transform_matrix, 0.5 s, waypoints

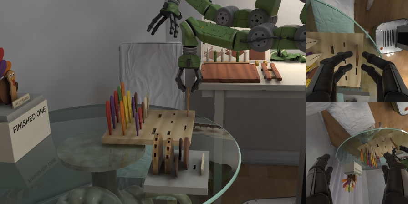R 540 -440 330, 40 39 -83, -69 72 0, 126, tips 18 -74 147, 18 74 147, -18 74 147, -18 -74 147. L 459 -96 146, 3 0 -100, -98 20 -3, 22, tips 18 19 146, 18 -18 146, -18 -19 146, -18 18 146. Base. Camera 687 1546 651, -4 -95 -32, -100 6 -3
right matrix: -0.597 -0.693 0.404 0.540 -0.572 0.721 0.391 -0.440 -0.563 0.002 -0.827 0.330; gripper: 0.126; thumb: 0.018 -0.074 0.147; index: 0.018 0.074 0.147; middle: -0.018 0.074 0.147; ring: -0.018 -0.074 0.147
left matrix: -0.205 -0.978 0.034 0.459 -0.979 0.205 -0.004 -0.096 -0.003 -0.034 -0.999 0.146; gripper: 0.022; thumb: 0.018 0.019 0.146; index: 0.018 -0.018 0.146; middle: -0.018 -0.019 0.146; ring: -0.018 0.018 0.146
base: 0.000 0.000 0.000

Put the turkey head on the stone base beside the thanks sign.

right matrix: -0.597 -0.693 0.404 0.540 -0.572 0.721 0.391 -0.439 -0.563 0.002 -0.827 0.330
left matrix: -0.205 -0.978 0.035 0.460 -0.979 0.205 -0.005 -0.096 -0.002 -0.036 -0.999 0.135; gripper: 0.018; thumb: 0.018 0.018 0.147; index: 0.018 -0.018 0.147; middle: -0.018 -0.017 0.147; ring: -0.018 0.018 0.147
